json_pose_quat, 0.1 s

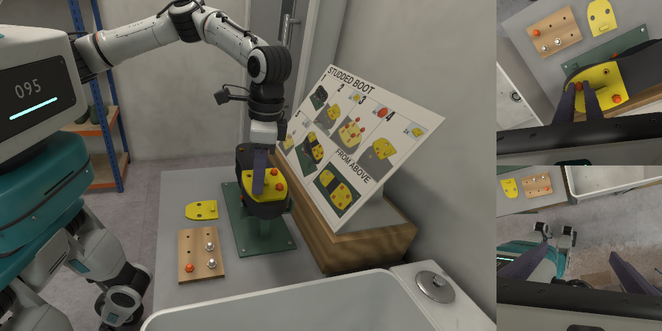R 236 -229 446, 0 0 -100, 0 -100 0, 128. L 536 91 178, 0 0 -100, -6 100 0, 17. Base. Camera 549 -387 536, -7 84 -54, 99 12 6
{"right": {"position": [0.236, -0.229, 0.446], "rotation": [0.000, -1.000, 0.000, 0.000], "gripper": 0.128}, "left": {"position": [0.536, 0.091, 0.178], "rotation": [0.001, -0.030, 1.000, -0.001], "gripper": 0.017}, "base": [0.000, 0.000, 0.000]}

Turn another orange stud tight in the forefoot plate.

{"right": {"position": [0.236, -0.229, 0.447]}, "left": {"position": [0.536, 0.092, 0.178], "rotation": [0.001, 0.204, 0.979, -0.001], "gripper": 0.000}}
